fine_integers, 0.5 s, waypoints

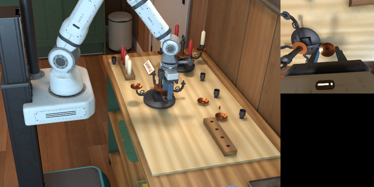R 474 -159 122, 0 0 -100, 1 -100 0, 53. Base. Camera -6 -1535 998, 22 83 -52, 97 -24 3
47364,-15937,12195,-31392,-82,11,5294,0,0,0

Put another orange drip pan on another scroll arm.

47327,-15894,11046,-31404,35,0,4670,0,0,3
